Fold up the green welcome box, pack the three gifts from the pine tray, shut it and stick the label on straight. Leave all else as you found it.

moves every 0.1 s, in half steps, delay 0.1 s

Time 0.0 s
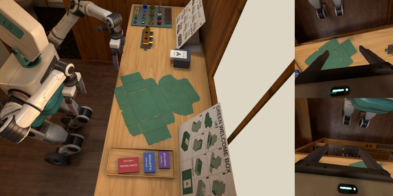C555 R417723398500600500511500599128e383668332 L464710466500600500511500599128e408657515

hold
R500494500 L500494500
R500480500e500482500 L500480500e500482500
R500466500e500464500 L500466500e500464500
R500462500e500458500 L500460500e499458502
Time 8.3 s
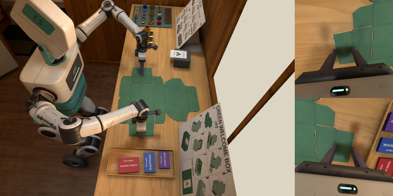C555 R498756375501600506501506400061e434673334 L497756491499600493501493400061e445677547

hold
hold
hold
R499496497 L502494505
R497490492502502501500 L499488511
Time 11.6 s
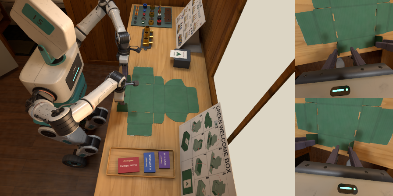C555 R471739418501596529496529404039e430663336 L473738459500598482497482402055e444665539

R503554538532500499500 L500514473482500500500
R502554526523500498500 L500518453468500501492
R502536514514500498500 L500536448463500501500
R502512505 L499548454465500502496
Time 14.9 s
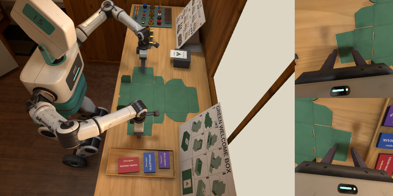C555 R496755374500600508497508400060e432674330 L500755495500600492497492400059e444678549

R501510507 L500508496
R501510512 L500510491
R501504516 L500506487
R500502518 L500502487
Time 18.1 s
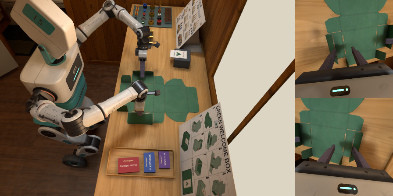C555 R496738401501597524497524403074e436669340 L499737469500597477497477403075e448672540

R500530448487500500500 L502536544513500502500
R500560473488500501500 L501562516508500502500
R501566498 L500566496504500500500
R500564513 L500562487
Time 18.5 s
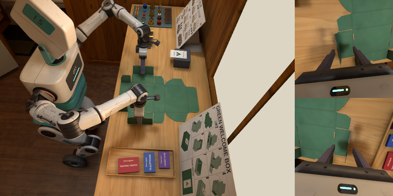C555 R496740390501599515496515401074e435669337 L499741479499599486497486401075e447673542

R499564515498500499500 L499560484503500499500
R500548513 L499546488
R501522507 L500520496
R499504502500500500500
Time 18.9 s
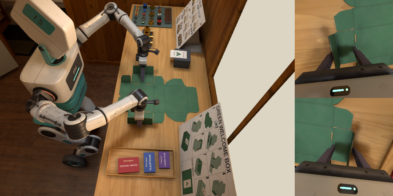C555 R496755393500599512496512401074e438674339 L499755476499599488497488401075e450677540

hold
L501500498
R502500505 L501500494
R501500516 L499500484e504492488
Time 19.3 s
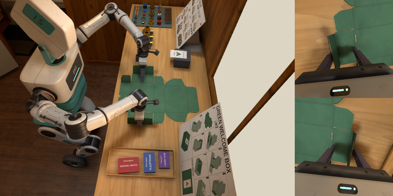C555 R496756393500599512497512401074e438674339 L499756476499599488497488401075e450677540

R499500520e505492516 L498500481
hold
R501492507 L500494496
R500480509 L499480493
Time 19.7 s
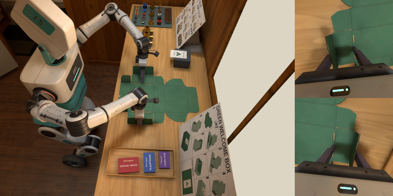C555 R496756395500599511496511401075e439673341 L499756474500599489497489401076e451676538

R501466512 L499466488
R501456516 L499456484
R502454523 L498454477
R500454531 L499456472
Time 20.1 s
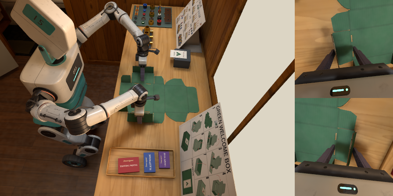C555 R496750396500599511496511401075e438670342 L499749473499599489497489401077e451674537

R502466514 L499468488
R503486477 L504486522
R519500458 L524500541498500499497
R550506465500500500500 L552506531500500500500
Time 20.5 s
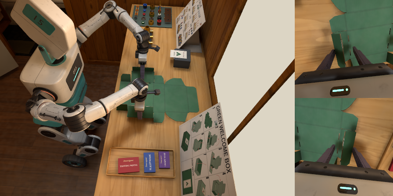C555 R497743397500599512497512401074e438668343 L499743472499599488497488401075e450672536

R574510479497500501496 L575512516504500502495
R586512490496500500500 L586512504504500500500e537510441
R582516497496500500492 L582516497504500497495e537512438
R573524502496500500500 L573524495504500497500
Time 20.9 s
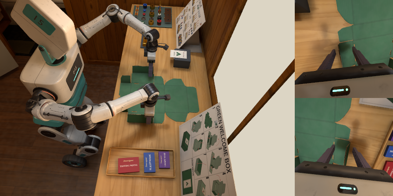C555 R511745392500599511496511401074e444674350 L514745476499599490497490401070e455675530

R553536507496500498489 L550536490503500499495
R523550512 L523548487503500499500
R506542510497500496500 L504542488
R502520505 L498522495
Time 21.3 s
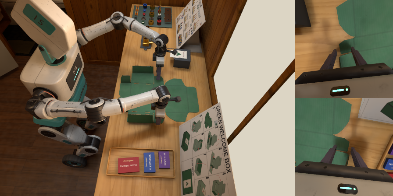C555 R522752393499600509496509400060e451683363 L525752474499600492497492400060e462680520

R501504503 L501504498
R500500500
hold
R502502501 L499502497
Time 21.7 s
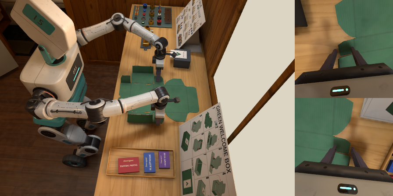C555 R522755394500600508497508400060e451684362 L524755474499600492497492400060e462681520

R502508505 L499508493
R502510510 L499510488
R502506514 L499506484
R500502513500498500500 L498502486
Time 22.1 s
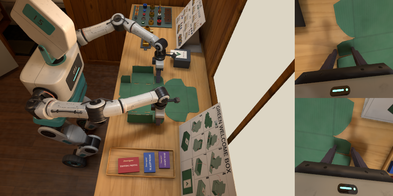C555 R522756395500600508497508400060e452685363 L524756472499600492497492400060e462682519

R500502509
R500494509 L499492493498500499500
R501478512502500501500 L500478491
R500462518 L498462486
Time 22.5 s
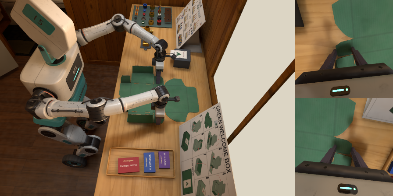C555 R522756396500600507497507400061e452685364 L524756471500600493497493400062e462681518

R500452527 L497452476
R500452536 L499450463
R499458545 L499456454
R499466554511498501493 L498466447490500502493
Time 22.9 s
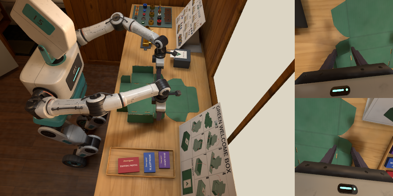C555 R523748398500600506497506400062e452681369 L524748469500600493497493400062e462678515

R500474561522498500500 L498474443477500502500
R502488566532500499487 L498486452477502502500
R501506568538500500500
R502526562539500502492 L500508491495500502500
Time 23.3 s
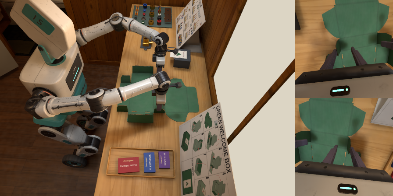C555 R523738410502598519497519402048e452680372 L524739458500599483497483401058e462676512

R502546553538500501500 L500510496
R502556544534500500495 L500512482490500502493
R501556532528500499500 L499516459475500501500
R502546521518500500500e499530479 L498526447465500502492
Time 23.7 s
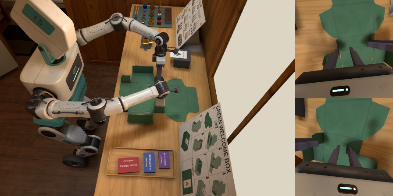C555 R523746422501590544497544410035e452687364 L524738456500598479497479402048e462677512

R503524508509500500500 L499544450464500504500
L499556459468500501496
L499558468473500500500
L501546480481500502500
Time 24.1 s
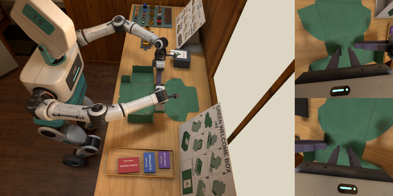C555 R523751424502586551498551414034e452691361 L523746445499590456497456410036e463685518

L502524492491500500500
hold
R501508503
R501492503 L501492498
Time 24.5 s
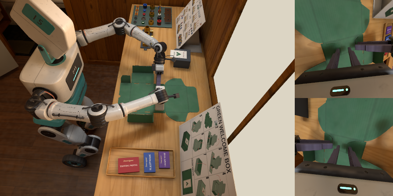C555 R523751424502586551498551414035e453691361 L523751443499586449497449414036e463690521

R501464503 L502466496
R499438497498500499500 L500440500500500500500e494464495
R497430489491502495500 L496432507505500498500
R497442480483502494500 L497442519514500498500
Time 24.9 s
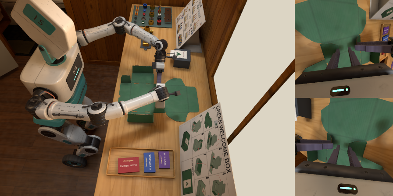C555 R523746425502586551498551414035e452688362 L524746442499586449497449414036e463686521

R494462468474502489500 L495458531524498497500
R494476463469504486500 L494472538532498494500
R493482461469506486500 L491480540535500493500
R492492460469504486500 L492490541532498494500
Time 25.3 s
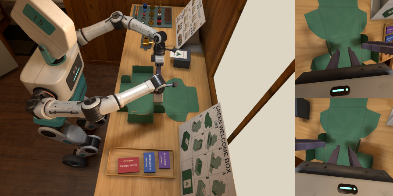C555 R522735418510593535499535406035e449677360 L522734448502593464497464407036e461677518

R493504461467504485500 L494502542532498494500
R493510461467504485500 L494508542534498495500
R493512461468504488500e482462509 L492510541532498494500
R494510468476504490500 L493510530525500495500
